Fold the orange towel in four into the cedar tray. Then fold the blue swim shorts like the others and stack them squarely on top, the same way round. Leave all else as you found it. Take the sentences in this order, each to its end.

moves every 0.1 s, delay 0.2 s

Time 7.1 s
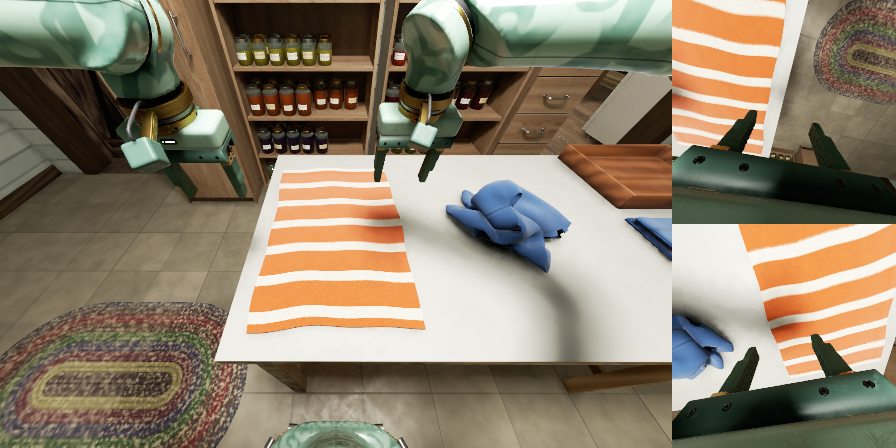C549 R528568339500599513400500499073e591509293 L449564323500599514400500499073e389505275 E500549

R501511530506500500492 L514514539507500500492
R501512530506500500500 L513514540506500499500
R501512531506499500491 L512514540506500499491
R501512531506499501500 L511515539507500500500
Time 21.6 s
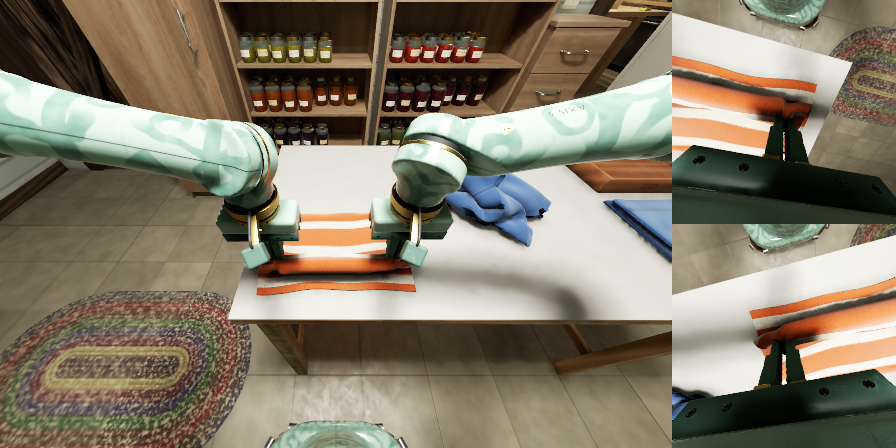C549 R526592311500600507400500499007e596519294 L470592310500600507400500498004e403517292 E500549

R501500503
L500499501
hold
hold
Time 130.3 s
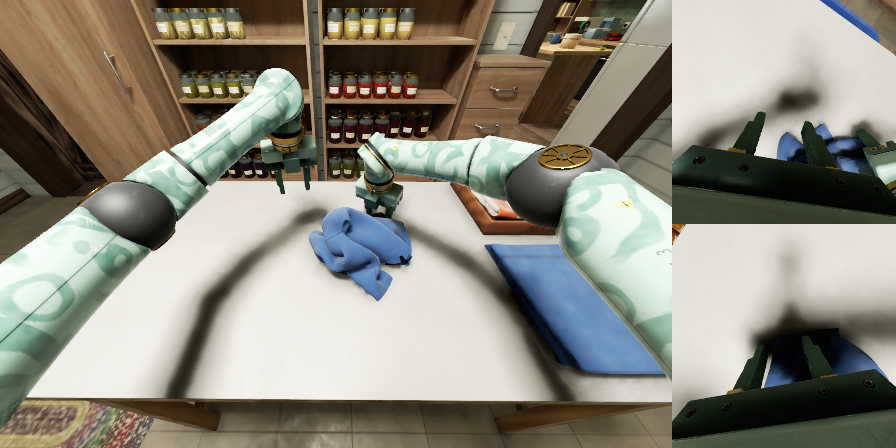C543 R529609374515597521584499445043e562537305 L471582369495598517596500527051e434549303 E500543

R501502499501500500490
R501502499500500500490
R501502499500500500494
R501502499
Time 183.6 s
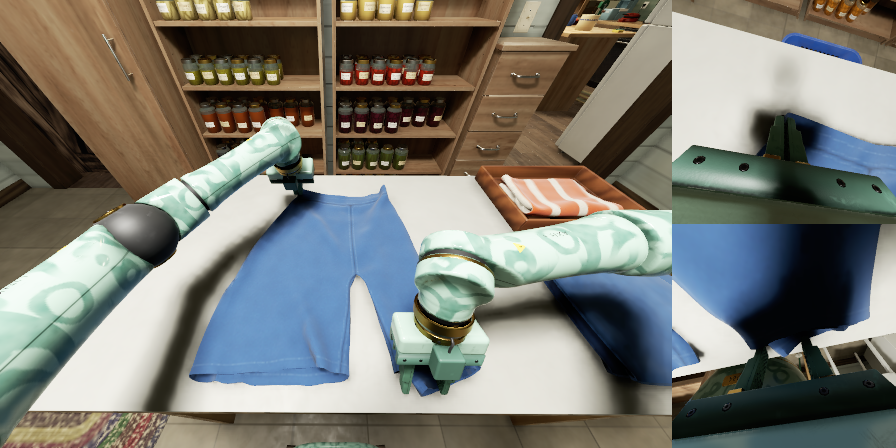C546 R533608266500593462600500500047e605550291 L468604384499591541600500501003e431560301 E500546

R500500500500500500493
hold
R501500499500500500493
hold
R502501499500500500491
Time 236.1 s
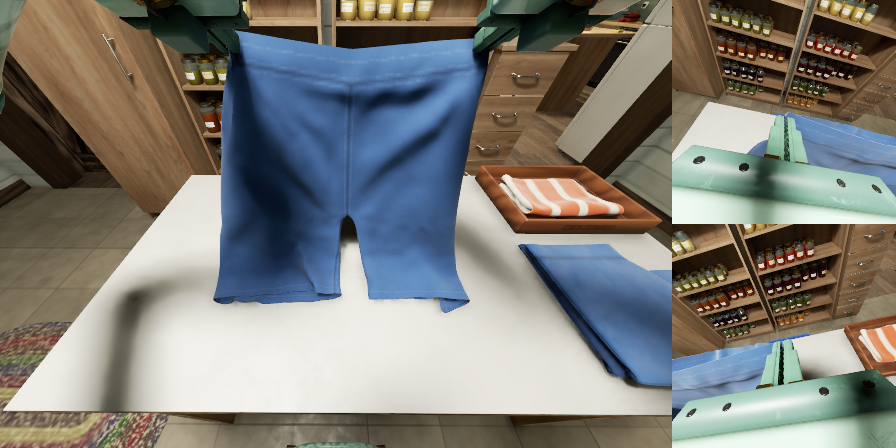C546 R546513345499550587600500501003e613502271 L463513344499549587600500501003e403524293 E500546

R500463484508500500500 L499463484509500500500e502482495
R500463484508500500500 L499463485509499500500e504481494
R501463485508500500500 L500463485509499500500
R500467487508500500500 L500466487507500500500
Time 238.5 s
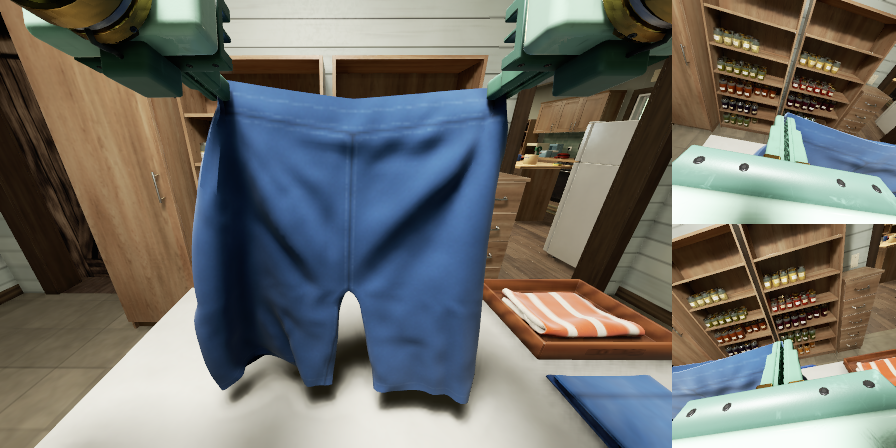C521 R546487328499524597600500501003e612501258 L463488327500524597600500501003e406515284 E500520

hold
hold
hold
hold
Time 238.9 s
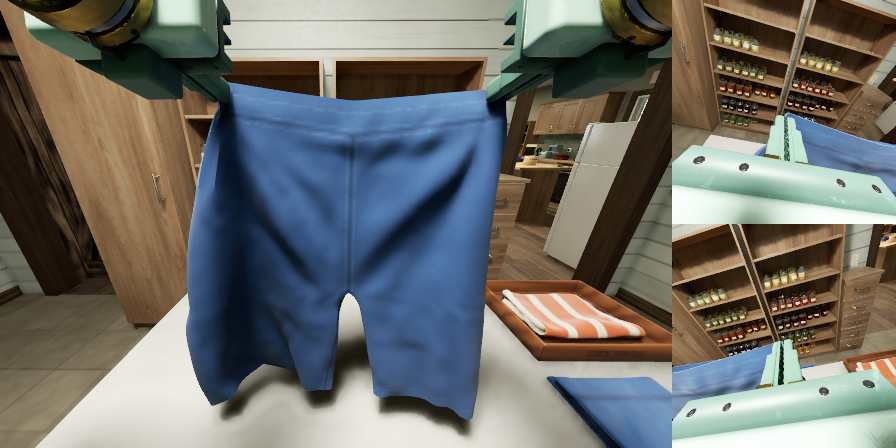C520 R546488328499524597600500501003e612502258 L463488327500524597600500501003e406515284 E500520

hold
hold
hold
hold
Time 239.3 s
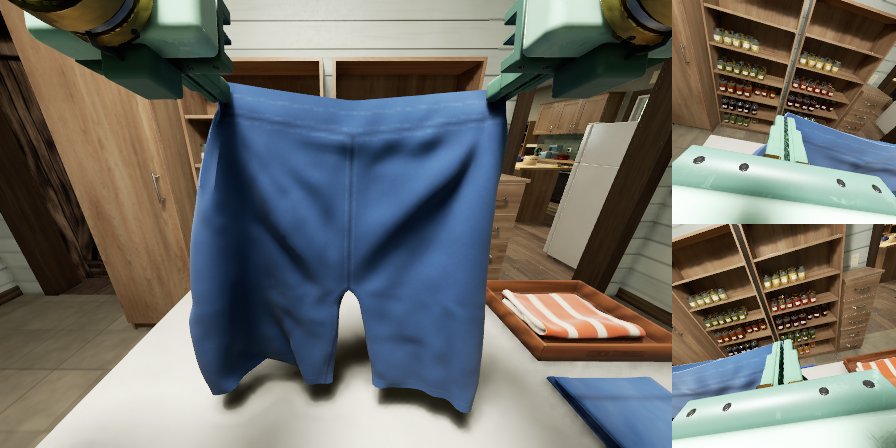C520 R546488328499524597600500501003e612502258 L463488327500524597600500501003e406515284 E500520

hold
hold
hold
hold
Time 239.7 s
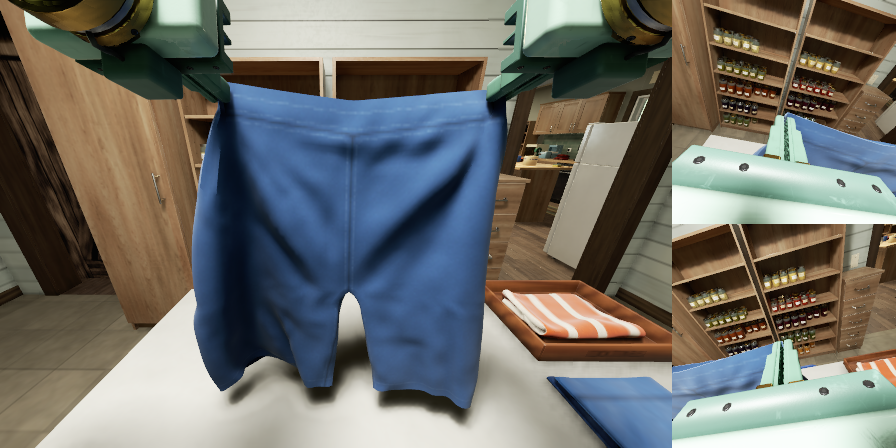C520 R546488328499524597600500501003e612502258 L463488327500524597600500501003e406515284 E500520

hold
hold
hold
hold
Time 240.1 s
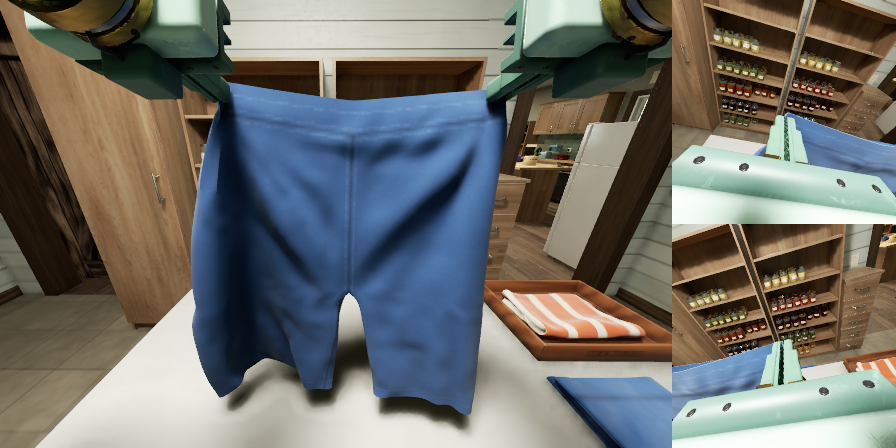C520 R546488328499524597600500501003e612502258 L463488327500524597600500501003e406515284 E500520

hold
hold
hold
hold
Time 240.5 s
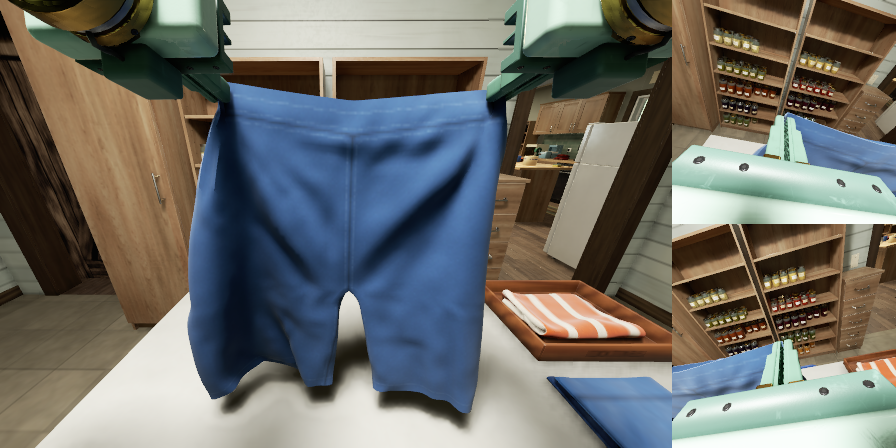C520 R546488328499524597600500501003e612502258 L463488327500524597600500501003e406515284 E500520

hold
hold
hold
hold
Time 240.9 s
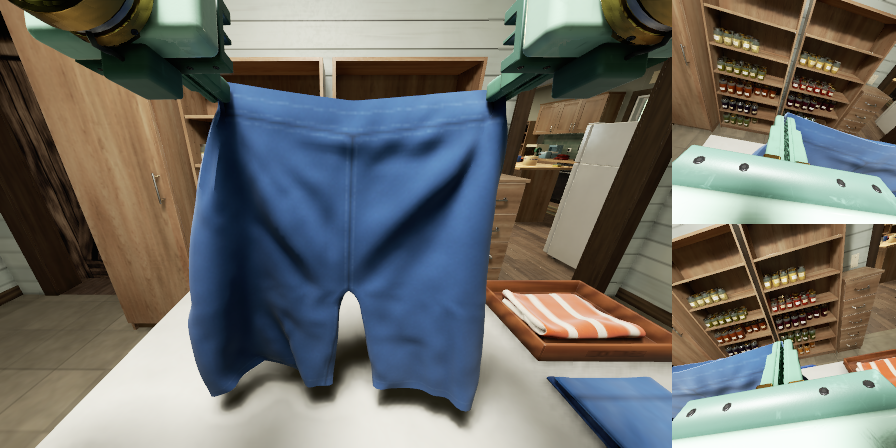C520 R546488328499524597600500501003e612502258 L463488327500524597600500501003e406515284 E500520

hold
hold
hold
hold
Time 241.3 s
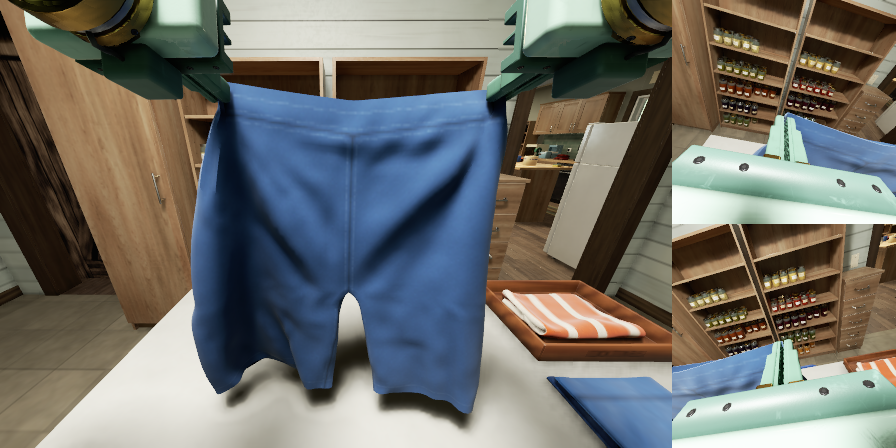C520 R546488328499524597600500501003e612502258 L463488327500524597600500501003e406515284 E500520

hold
hold
hold
hold
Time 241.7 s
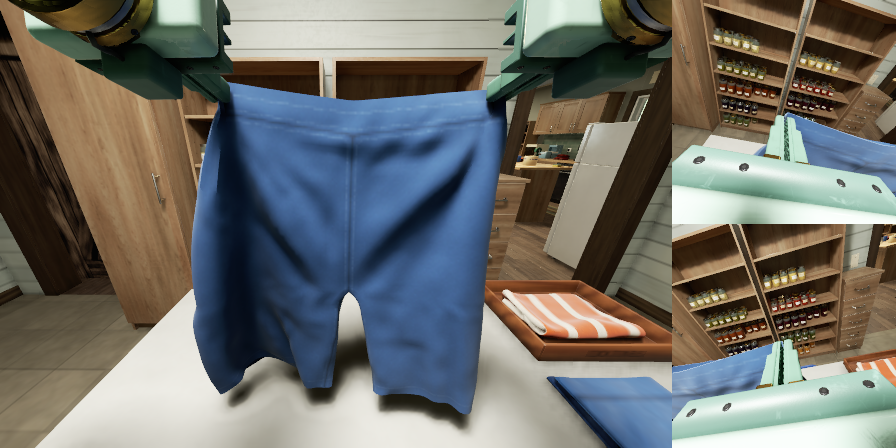C520 R546488328499524597600500501003e612502258 L463488327500524597600500501003e406515284 E500520

hold
hold
hold
hold
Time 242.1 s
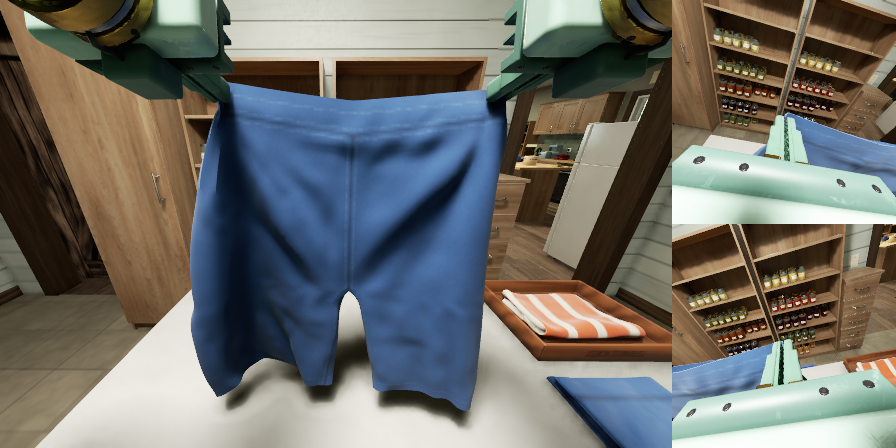C520 R546488328499524597600500501003e612502258 L463488327500524597600500501003e406515284 E500520

hold
hold
hold
hold
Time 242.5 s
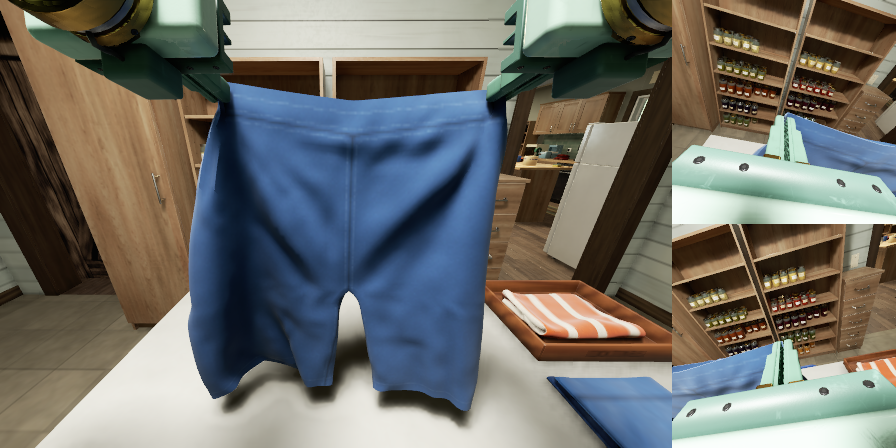C520 R546488328499524597600500501003e612502258 L463488327500524597600500501003e406515284 E500520

hold
hold
hold
hold
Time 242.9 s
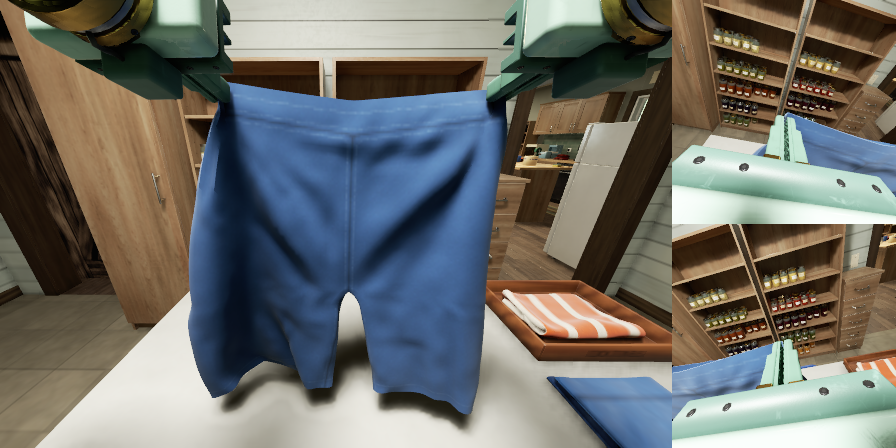C520 R546488328499524597600500501003e612502258 L463488327500524597600500501003e406515284 E500520

hold
hold
B496501500
B487504500
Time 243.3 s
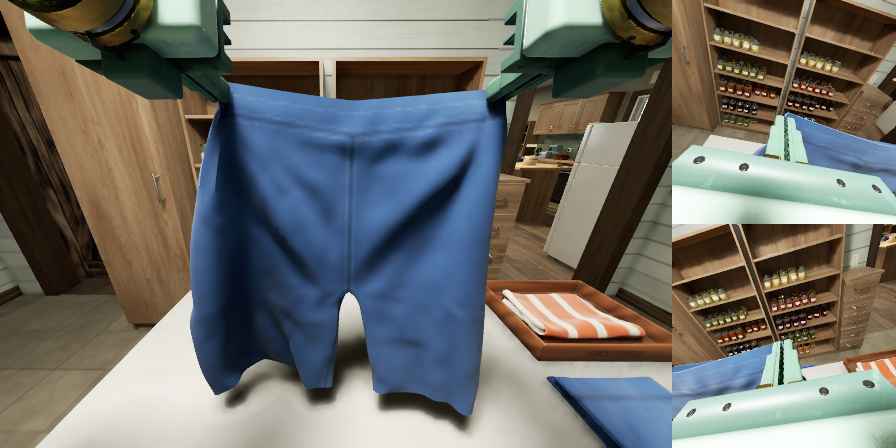C520 R546488328499524597600500501003e612502258 L463488327500524597600500501003e406515284 E500520

B476508499
B466511499
B457514499
B449517499
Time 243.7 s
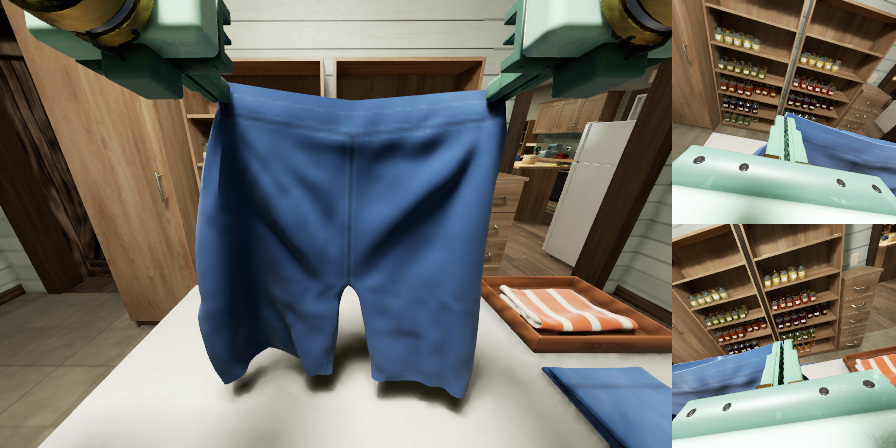C521 R546488328499524597600500501003e613501259 L463488328499524597600500501003e406515286 E500520

B443519499
B437520499
B435521498
B434522498
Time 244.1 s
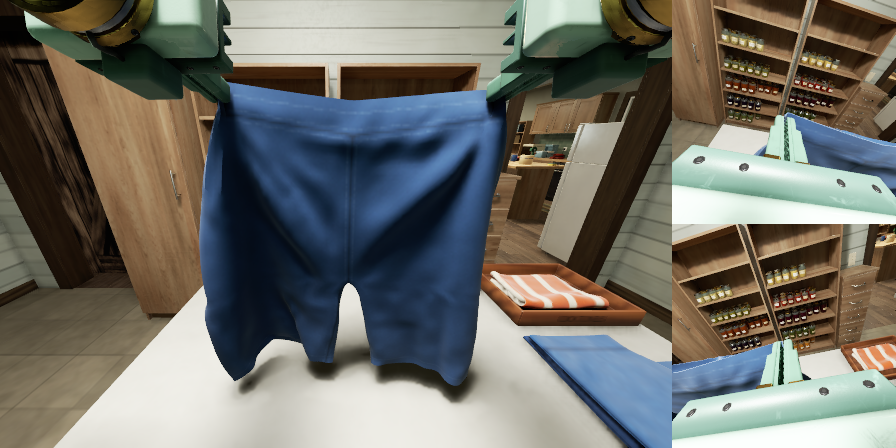C521 R546488328499524597600500501003e613501261 L463488328499524597600500501003e407515287 E500520

B436521499
B439520499
B444519499
B451516499
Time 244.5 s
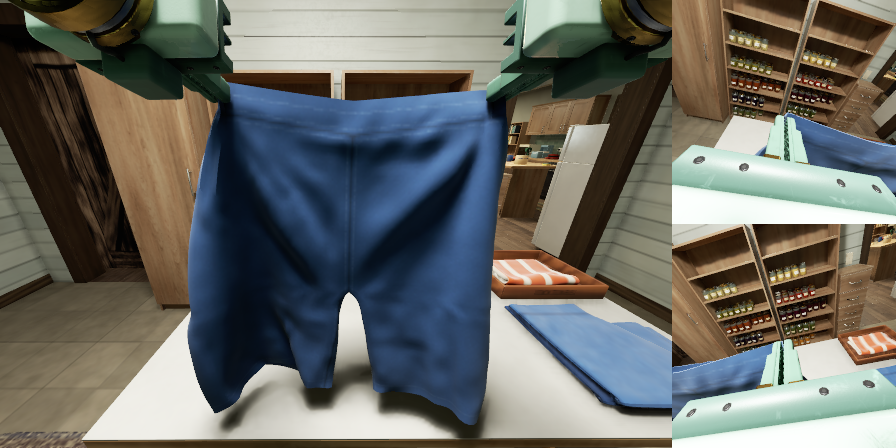C520 R546487328499524597600500501003e612502258 L463488327500524597600500501003e406515285 E500520

B459513499
B469510499
B480507499
B491503500
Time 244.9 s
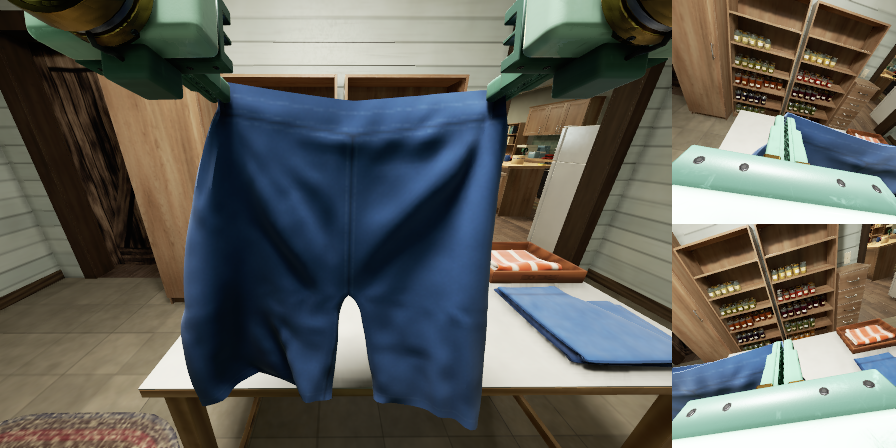C520 R546487328499524597600500501003e613502260 L463488327500524597600500501003e406515287 E500520

hold
hold
hold
hold
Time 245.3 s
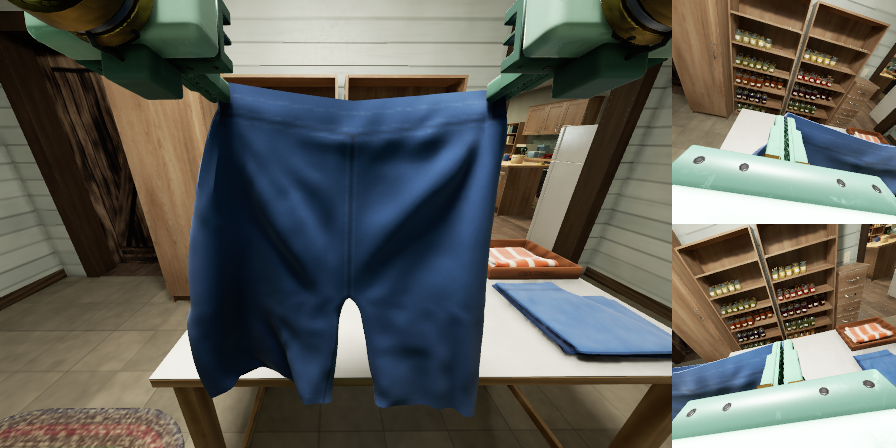C521 R546488328499524597600500501003e612501257 L463488328500524597600500501003e405515284 E500520

hold
hold
hold
L500499499
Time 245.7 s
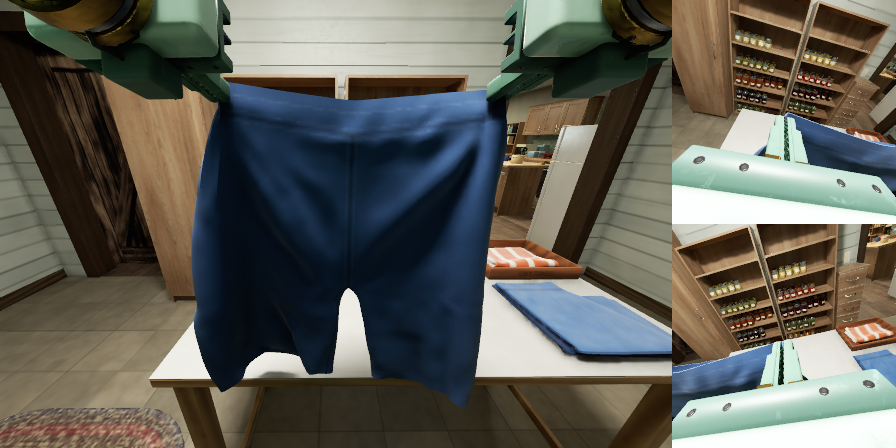C520 R546488328499524597600500501003e612502258 L463488327500524597600500501003e406515284 E500520

R500499498 L500499498
R500501493499500500500 L500500492499500500500
R501502485498500500500e503503500 L500501484
R502504476497500500500e505504499 L502503475497499501500
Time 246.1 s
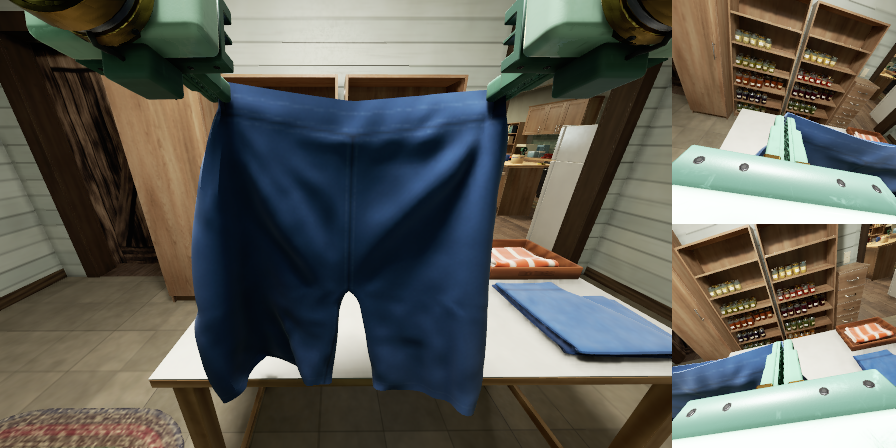C520 R546488328499524597600500501003e612502258 L463488327500524597600500501003e406515284 E500520

R504507471496500499500e506505497 L503506469496499501500
R505509474495500498500e505503496 L504510472495499500500
R505510481495500498500 L504513480494499498500
R506511489494500496500 L506517489494500497500
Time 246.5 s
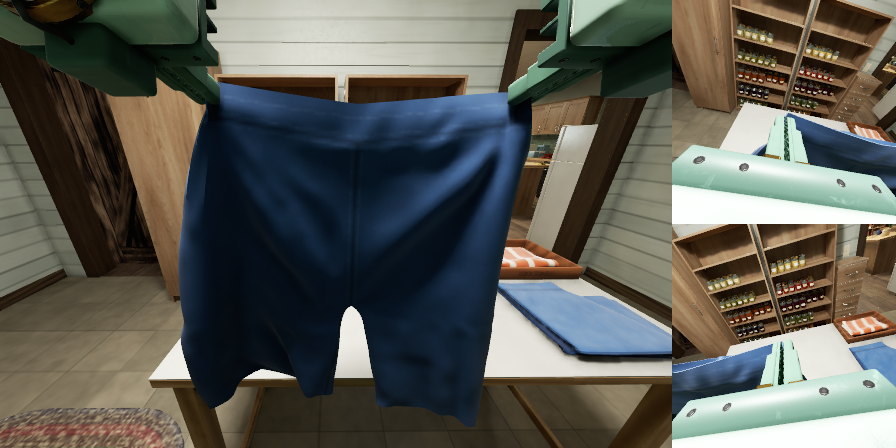C520 R548490318499529596600500501003e614503257 L464490317499528596600500501003e403508278 E500520

R507513493494501495500 L508522492494501495500
R508514494494501494500e503504501 L508527494494500495500
R509514495494501494500e504506502 L508531495494500494500
R509514496494500494500 L510534496494500494500
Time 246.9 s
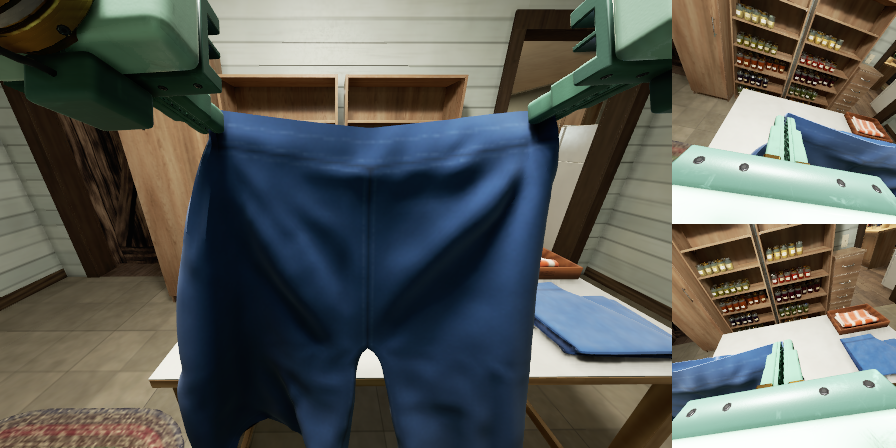C520 R550495314501536593600494501003e616504255 L467498312501536593600494501003e402505274 E500520

R509515496494501494500 L510535496494501495500
R508514496495501494500 L510534496494501495500
R506514496495501494500 L509533497494500494500e502512511
R505513497495501494500 L508532497495500494500
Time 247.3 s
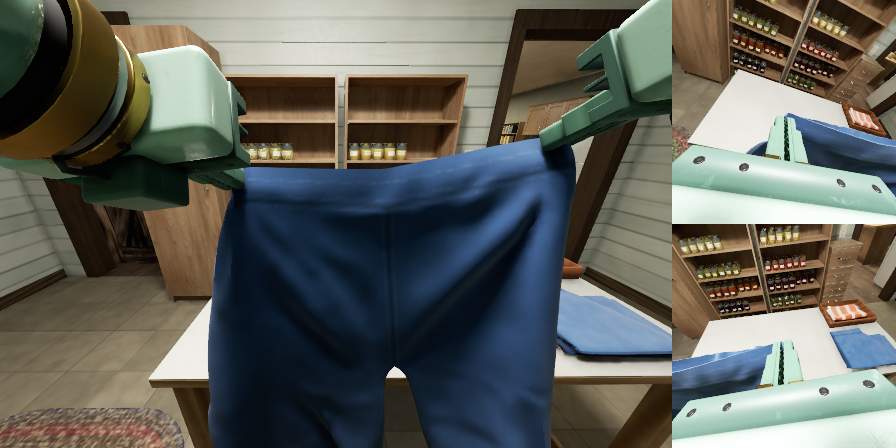C520 R554502312505543590599486501003e617506255 L471512311505543590599486501003e401507276 E500520

R505513498495501493500 L508531498495501494500
R504512497496501493500 L508530497496501493500
R503511497497501493500 L508530497496501493500
R503511498497501493500 L508530498496501493500
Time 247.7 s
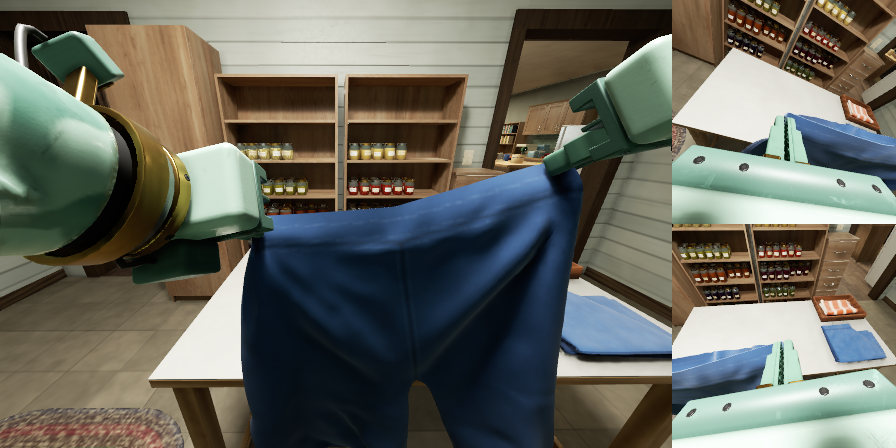C520 R556507311510549587597477502003e618506254 L475526310510548587597478502003e402512280 E500520

R503512498496501493500 L507530498496501493500
R502511498496501494500 L506528498497501494500e502521511
R501509498497501495500 L506524498497501495500
R501506499498501496500 L505518500497501496500
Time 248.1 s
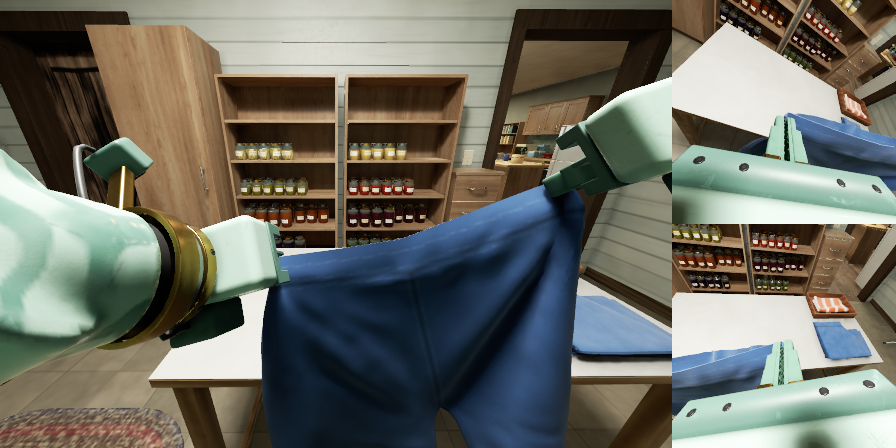C520 R557512311515551585595469502003e617505254 L478537310515551584595469502003e402519284 E500520

R501504499498501497500 L504513500498501497500
R500502499499501498500 L502507500
hold
hold
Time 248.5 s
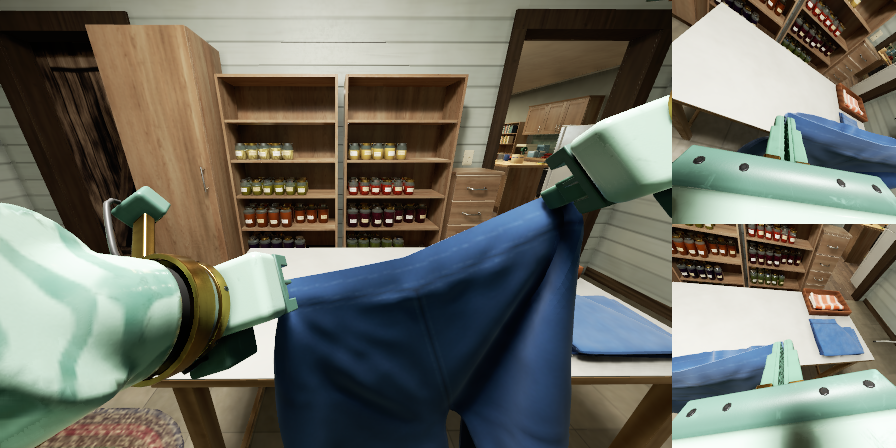C520 R558515311520553582593463502003e616504254 L481546309520553582593463501003e402526288 E500520

hold
hold
hold
E500501
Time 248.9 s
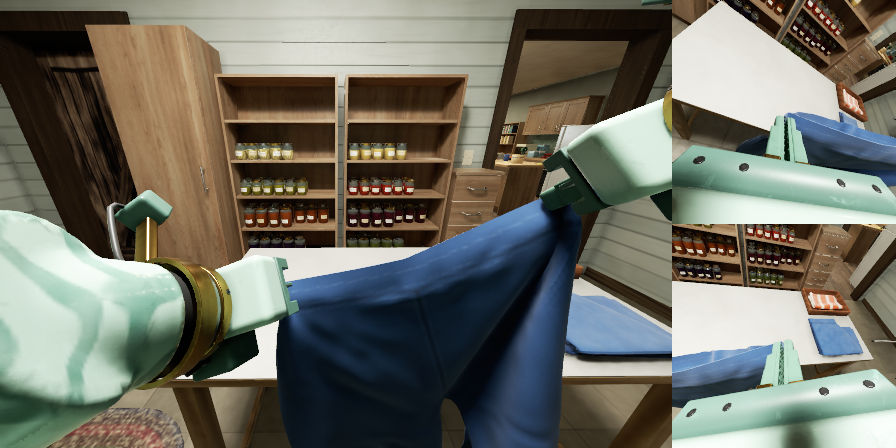C520 R558515311520553582593463501003e616504254 L481546310520553582593463501003e403526288 E500520

E496516
E490543
E482571
E479584
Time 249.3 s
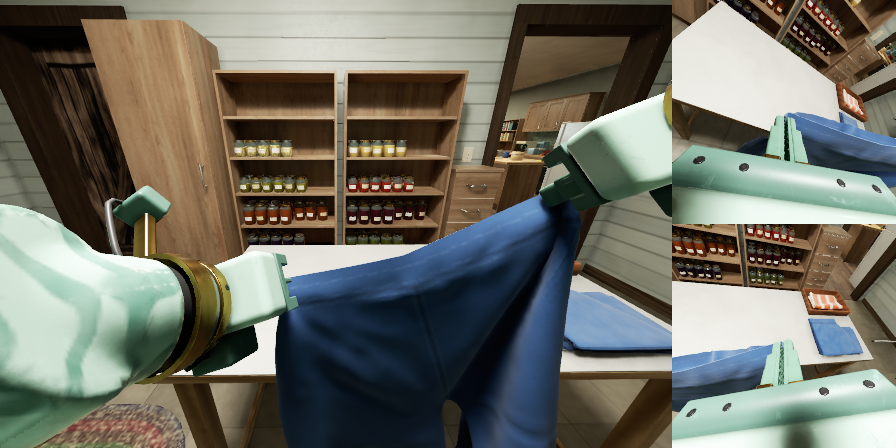C522 R557515311520553582593463502003e616503255 L480546310520553582593463502003e402526287 E500522

E481575
hold
hold
hold
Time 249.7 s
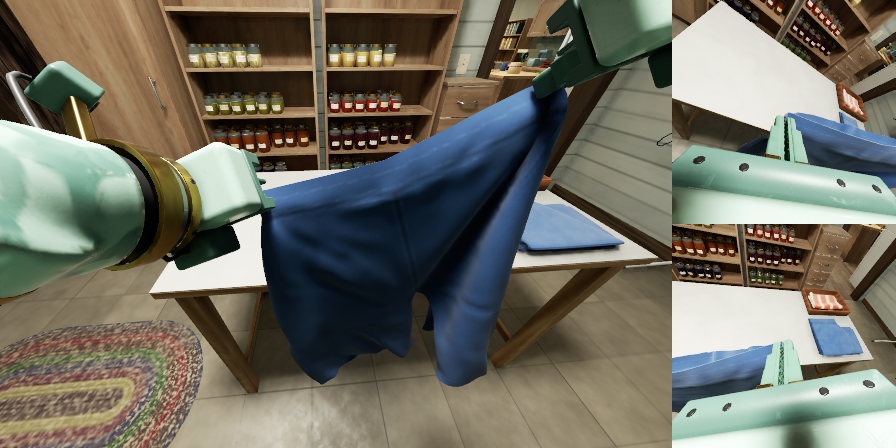C539 R551509316514553583592463509003e614497265 L474540309514553583592463509003e398519281 E495538

hold
hold
hold
hold
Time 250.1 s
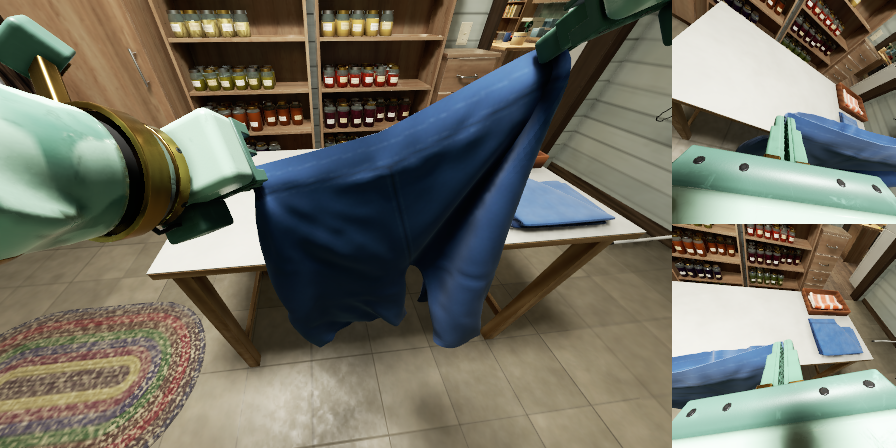C543 R549507318512553584592463510003e613495268 L473538309512553584592463511003e397518280 E494543

hold
hold
hold
hold
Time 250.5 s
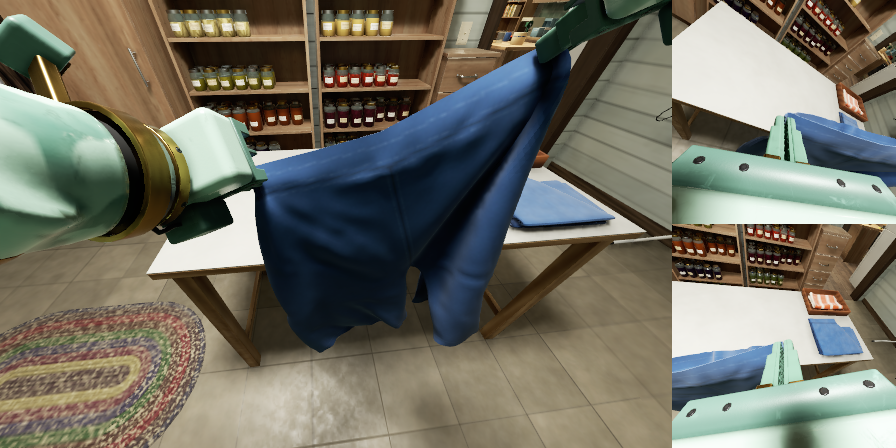C543 R549507318512553584592463510003e613495268 L473538309512553584592463511003e397518280 E494543

hold
hold
hold
hold
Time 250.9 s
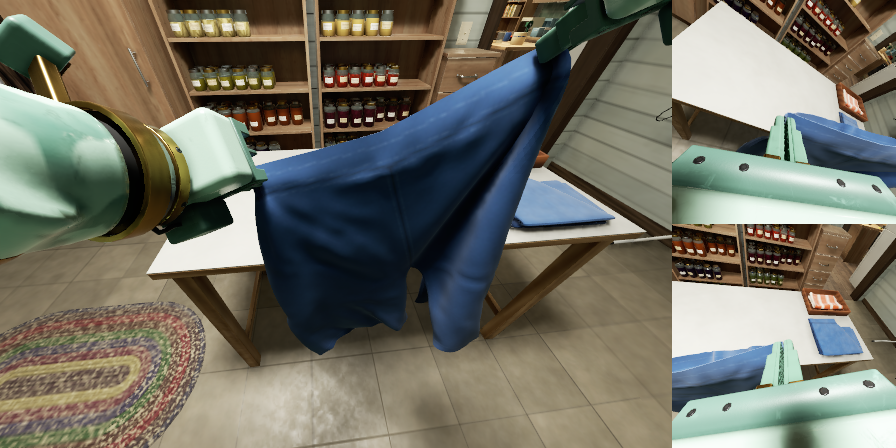C543 R549507318512553584592463510003e613495268 L473538309512553584592463511003e397518280 E494543

hold
hold
hold
hold
